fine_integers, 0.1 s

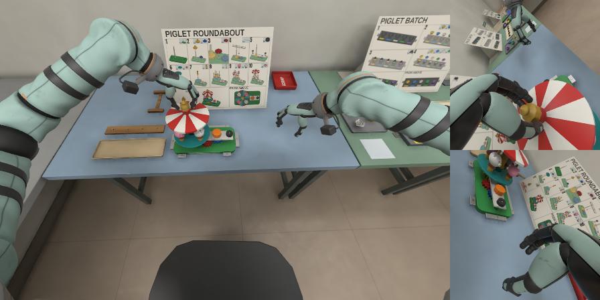R 514 -197 122, 0 0 -100, 70 71 0, 51, tips 13 8 105, 20 71 105, 5 71 106. L 544 130 186, 0 1 -100, -29 96 1, 32, tips 13 -17 104, 20 -61 106, 5 -61 105. Base. Head 1 46. Camera 170 1 518, 54 1 -84, 2 -100 0
51375,-19653,12155,-11882,-29040,44,5051,1290,785,10458,2030,7068,10532,536,7124,10567,54384,13012,18613,-4607,31074,146,3164,1299,-1706,10447,2023,-6126,10573,515,-6134,10530,0,0,0,166,8032

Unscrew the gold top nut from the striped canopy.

51335,-19671,12175,-11878,-29034,24,5044,1229,755,10456,2025,7033,10527,533,7143,10570,54408,12890,18755,2647,31390,26,3146,1282,-1732,10448,2024,-6135,10571,468,-6149,10552,-8,23,0,169,8026
